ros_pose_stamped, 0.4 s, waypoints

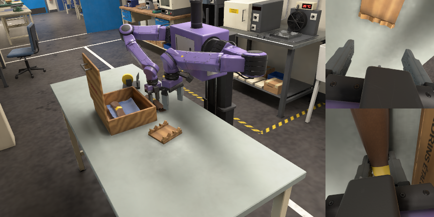R 292 -116 902, 0 0 -100, 100 6 0, 34. L 353 263 1081, 0 0 -100, -92 -39 0, 94. Base. Camera 840 1217 1644, -36 -80 -48, -89 45 -8
right_pose: {position: {x: 0.2916, y: -0.1160, z: 0.9018}, orientation: {x: 0.686, y: 0.728, z: 0.000, w: 0.001}}
right_gripper: {position: 0.0339}
left_pose: {position: {x: 0.3533, y: 0.2632, z: 1.0809}, orientation: {x: -0.833, y: 0.553, z: -0.003, w: 0.000}}
left_gripper: {position: 0.0940}
base: {forward: 0.0000, left: 0.0000, turn_left: 0.000}

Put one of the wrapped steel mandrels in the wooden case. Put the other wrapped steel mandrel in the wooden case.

right_pose: {position: {x: 0.2914, y: -0.1159, z: 0.9020}, orientation: {x: 0.686, y: 0.728, z: 0.000, w: 0.001}}
right_gripper: {position: 0.0007}
left_pose: {position: {x: 0.3461, y: 0.2796, z: 1.0808}, orientation: {x: -0.841, y: 0.542, z: -0.001, w: 0.000}}
